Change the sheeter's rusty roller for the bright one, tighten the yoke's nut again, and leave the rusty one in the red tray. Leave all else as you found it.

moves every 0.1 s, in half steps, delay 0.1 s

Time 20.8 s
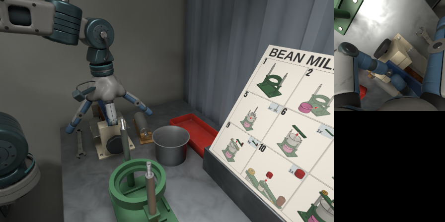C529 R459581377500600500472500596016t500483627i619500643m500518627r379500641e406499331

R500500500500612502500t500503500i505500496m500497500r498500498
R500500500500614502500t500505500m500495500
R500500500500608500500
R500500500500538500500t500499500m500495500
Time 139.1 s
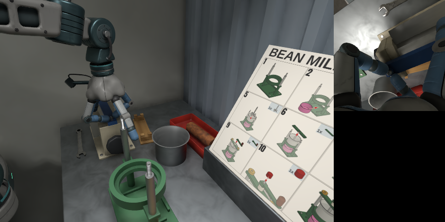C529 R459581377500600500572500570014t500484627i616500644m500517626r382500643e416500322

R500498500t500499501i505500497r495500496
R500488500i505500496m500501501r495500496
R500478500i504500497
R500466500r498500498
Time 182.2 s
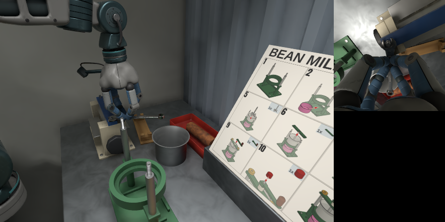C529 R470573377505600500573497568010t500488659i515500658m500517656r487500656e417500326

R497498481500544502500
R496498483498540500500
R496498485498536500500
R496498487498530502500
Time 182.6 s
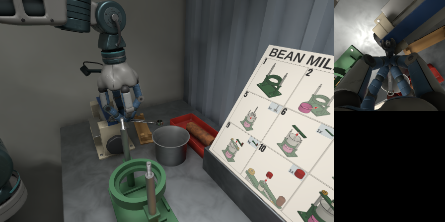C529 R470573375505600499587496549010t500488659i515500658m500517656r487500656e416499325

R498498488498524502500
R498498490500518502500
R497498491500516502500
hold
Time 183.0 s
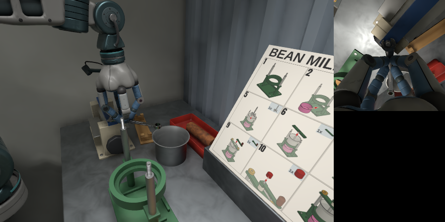C529 R470573373505600498592496539010t500488659i515500658m500517657r487500656e415499325

R499496494498514502500
hold
R499498492500514502500
R497498491500516502500
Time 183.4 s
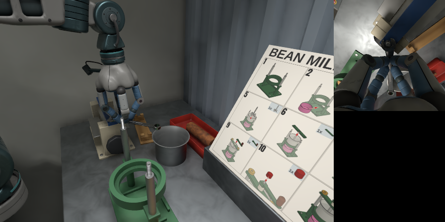C529 R470573373504600498593497537010t500488659i515500658m500517657r487500656e415499325

R497496491498518502500
R497496491498518502500
hold
R497498491500514502500
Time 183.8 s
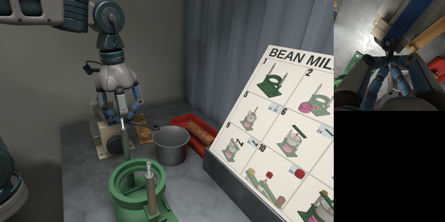C529 R469573373504600498594497533010t500488659i515500658m500517657r487500656e415499325

R497498491500514502500
R497496491500514502500
R497496491498514502500
R497498491498518502500
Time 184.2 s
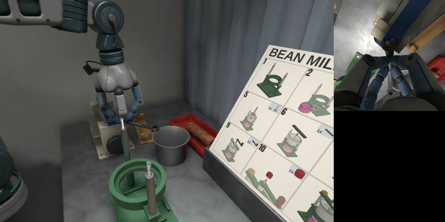C529 R469573372504600498595496531010t500488659i515500658m500517657r487500656e415499324

R497498491500520502500
R498498490500520502500
R498496490500520502500
R497496491498518502500
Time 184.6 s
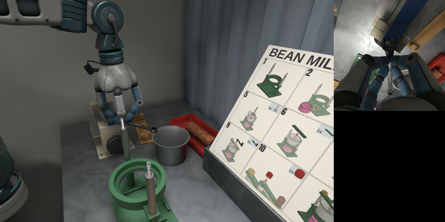C529 R469573372504600498597496525010t500488659i515500658m500517657r487500656e414499324

R497496491498516502500
R497498491500516502500
Re505502493
R497496491500514502500
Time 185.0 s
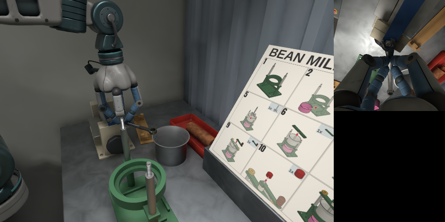C529 R469573372504600497598496522010t500488659i515500658m500517657r487500656e414499324

R497496491498514502500
R497496491498516502500
R497498491500516502500
hold
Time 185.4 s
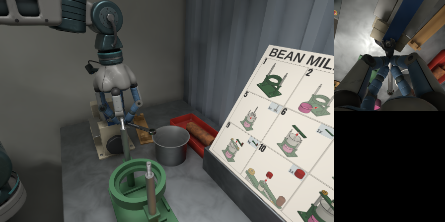C529 R469573371504600497598496520010t500488659i515500658m500517657r487500656e415499323

R497496491500514502500
R497496491498516502500
hold
R497498491500516502500
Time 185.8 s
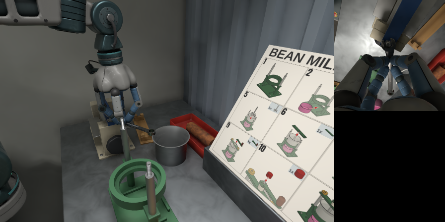C529 R469573371504600497598496517010t500488659i515500658m500517657r487500656e414499323

hold
R497496491500516502500
hold
R497496491500516502500
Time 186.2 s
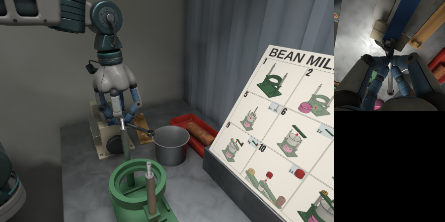C529 R468573371504600497599496515010t500488659i515500658m500517657r487500656e414499323

R497496491500516502500
R495496491498518502500
R495496491498520502500
R496496489500520502500
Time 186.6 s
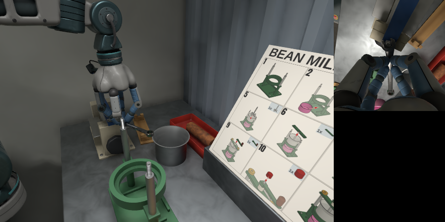C529 R468573371504600497599496513010t500488659i515500658m500517657r487500656e414499323

R498498498500500500500
hold
hold
hold
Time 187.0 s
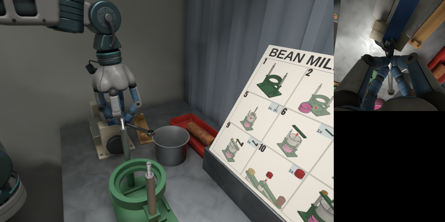C529 R468573371505600497599495514010t500489659i515500658m500517657r487500656e414499323

hold
hold
R501498496500498502500
R501498496499494504500
R505498497499494504500
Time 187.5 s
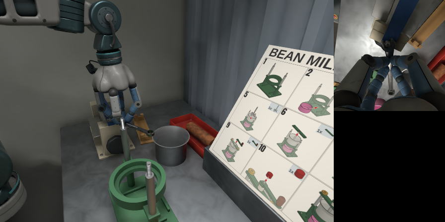C529 R468573371505600497599496514009t500489658i515500658m500517657r487500656e414499323

R507498495
R509498493
R509498491
R511498492
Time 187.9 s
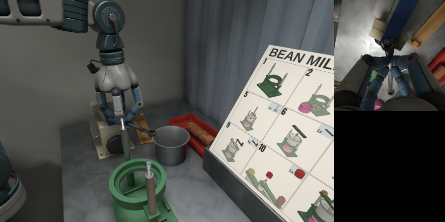C529 R469573371503600497599497516009t500489658i515500658m500517657r487500656e415499324

R513498492
R511498492
R509498493
R509496497
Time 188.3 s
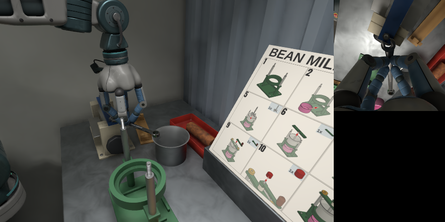C529 R472572369503600497599498515009t500489659i515500658m500517657r487500656e416499324

R506494499
R504494499
hold
hold
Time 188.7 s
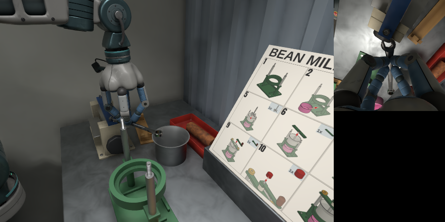C529 R473571369503600497599498516010t500489659i515500658m500517657r487500656e417500324

R498486502
R495472503500496500500
R484466514500486500500
R468470523498474502500
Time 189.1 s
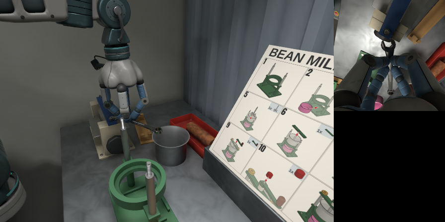C529 R473569369503600497598498517010t500489659i515500658m500517657r487500656e416499324

R455484531498456502500
R448500533500442502500
R442506521499436504500
R439502513499436504500
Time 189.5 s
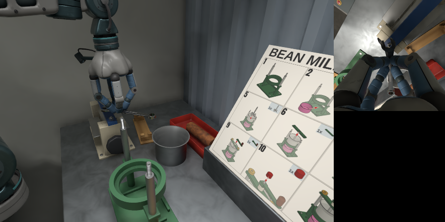C529 R465565375503600497589499545010t500489659i515500658m500517657r487500656e413499325

R436498506499436504500
R435496500499436504500
R436496496501436504500
R438496495501436504500
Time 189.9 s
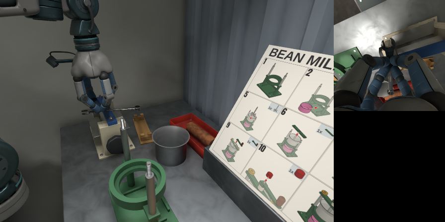C529 R451565376502600498558501581010t500489659i515500658m500517657r487500656e409499319

R438496493499436504500
R436498492499436504500
R436502494502436502500
R438508497502436502500
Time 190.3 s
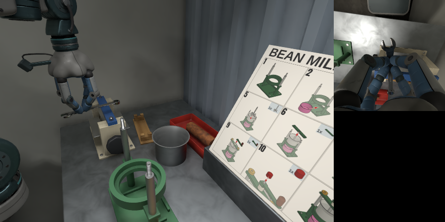C529 R438565375501600499514501599010t500489659i515500658m500517657r487500656e406499311

R443522501500436502500
R451534505500436502500
R464544509502436502500
R476552512502436502500
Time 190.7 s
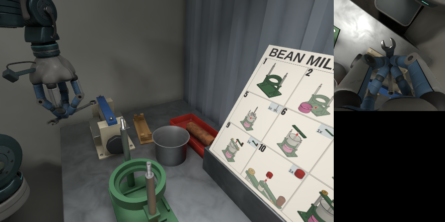C529 R426569375501600499467501594010t500489659i515500658m500517657r487500656e406500306

R487558516500436502500
R497560518500436502500
R499560518500436500500
R500560516502440500500
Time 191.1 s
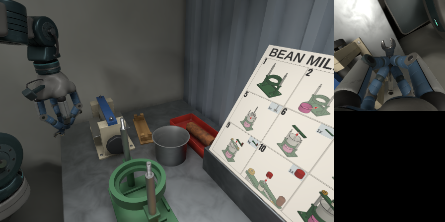C529 R422582378499600499427500569010t500489659i515500658m500517657r487500656e407500310

R500562512502462500500
R501562506502486500500
R501552504
R502538502500500498500
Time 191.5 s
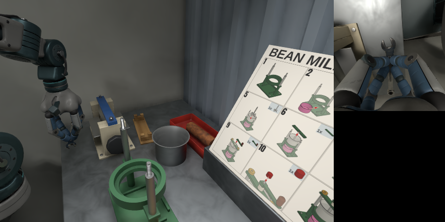C529 R422595381499600499410499544010t500489659i515500658m500517657r487500656e409499318

R500518500
hold
hold
R502500500
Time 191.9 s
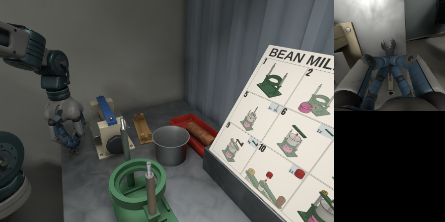C529 R422600381500600499410500544010t500489659i515500658m500517657r487500656e409499321

hold
R500502500
R500504500
R500508500
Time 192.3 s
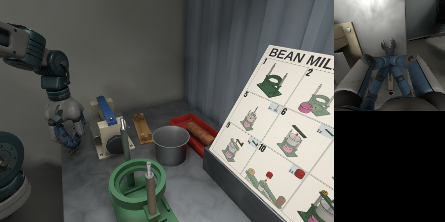C529 R422600381500600500410500544010t500489659i515500658m500517657r487500656e409499321

R500508500
R500508498
R500508498
R500510500
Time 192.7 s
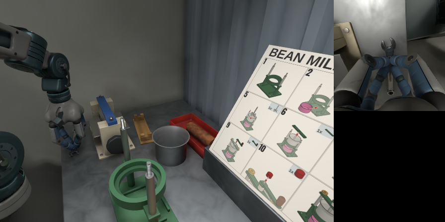C529 R422602381500600499410500544010t500489659i515500658m500517657r487500656e409499322

R500510500
R500508500
R500506498
R500508500500500500500
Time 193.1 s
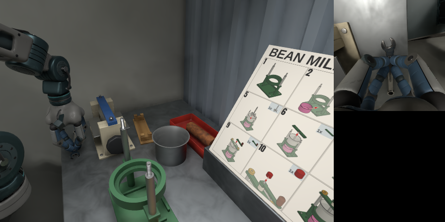C529 R422604381500600500410500544010t500489659i515500658m500517657r487500655e410499323

R500498500
hold
hold
hold
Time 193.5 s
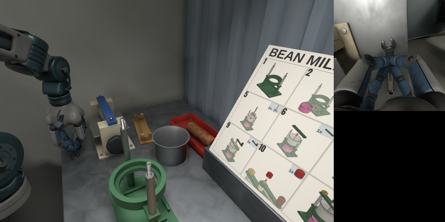C529 R422604381499600501410499544010t500489659i515500658m500517657r487500656e410499322

hold
hold
Rt500525484i465500476m500470480r527500481
Rt500515489i476500484m500480487r517500488
Rt500494498i498500495m500498497r498500498
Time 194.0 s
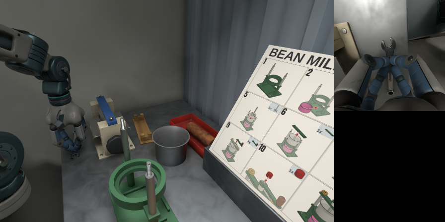C529 R422604381500600500410500544010t500489659i515500659m500517657r487500656e410499323

Rt500485499i512500499m500510501r486500502
Rt500483500i514500500m500512501r484500503
Rt500485500i514500501m500512502
Rt500495500i506500501m500505501r494500501
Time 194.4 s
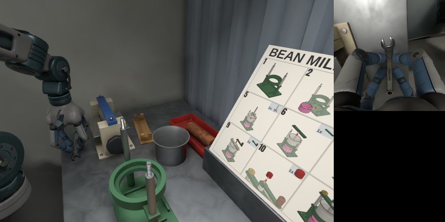C529 R422604381500600500410500544033t500474657i525500657m500525657r475500657e410499323

Ri501500500r499500500
R500498500t500502501
R500488500
R500476500t500501500
R500464498
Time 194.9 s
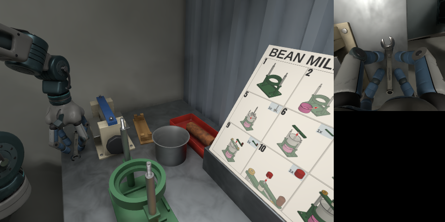C529 R422603381500600500410500544038t500472658i529500657m500528658r472500657e410499322

R500454500
R502438500
R502424500
R500410500
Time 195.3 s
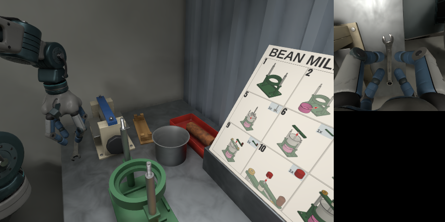C529 R422593381500600500410500544037t500472657i528500657m500528658r472500657e408499316

R500406500
R500412502
R500426502
R500444500
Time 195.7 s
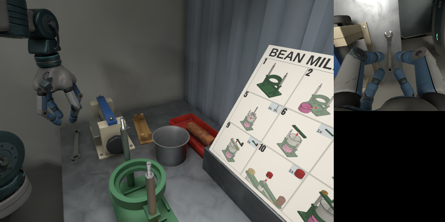C529 R422574381500600501410500544037t500472657i528500657m500528658r472500657e407500311

R500462500
R500480500
hold
hold
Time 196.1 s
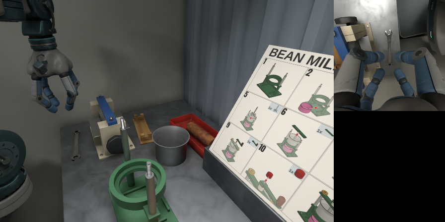C529 R422565381500600500410500544037t500472657i528500657m500528658r472500657e407500311

hold
hold
hold
hold
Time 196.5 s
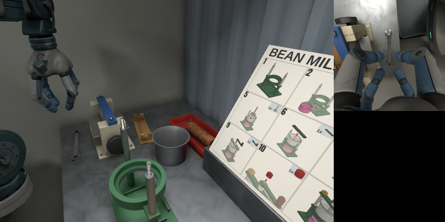C529 R422565381500600500410500544037t500472657i528500657m500528658r472500657e407500311

hold
hold
hold
hold
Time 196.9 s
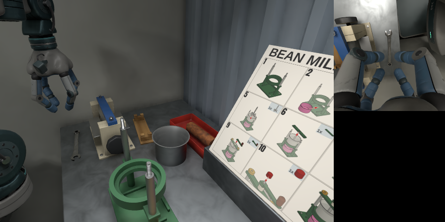C529 R422565381500600500410500544037t500472657i528500657m500528658r472500657e407500311

done
